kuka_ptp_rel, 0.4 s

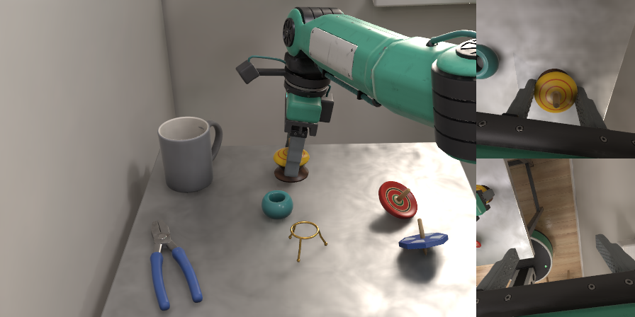R joints 81 64 -57 101 -89 115 -144, 549 -424 274, 0 0 -100, 0 -100 0, 110. L joints 82 -14 -96 54 -105 79 -109, 639 -206 28, 18 0 -98, 0 -100 0, 55. Torso joints 585. Camera 626 678 555, 9 -86 -51, -100 -7 -6

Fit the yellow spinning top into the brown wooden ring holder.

R: PTP_REL {A1 -0.01, A2 -0.03, A3 -0.02, A4 -0.10, A5 -0.04, A6 -0.01, A7 -0.07}
L: PTP_REL {A1 -0.43, A2 -0.26, A3 -0.26, A4 -0.73, A5 -0.14, A6 -0.43, A7 -0.34}
L: GRIP(49.3)
